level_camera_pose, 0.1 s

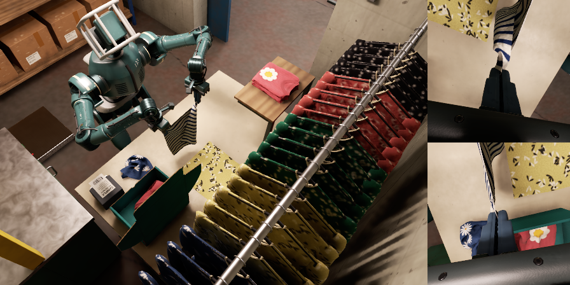R -194 1205 824, 20 98 10, 75 -8 -66, 2. L -45 1169 988, 2 100 -9, -82 7 57, 2. Base. Camera 1501, 2 84 54, 100 -3 0
R452801456520598510575492434002 L489792497502600491418507557002 B500500500

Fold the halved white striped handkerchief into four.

R452797453513599502575491434000 L491795497503600491422508562000
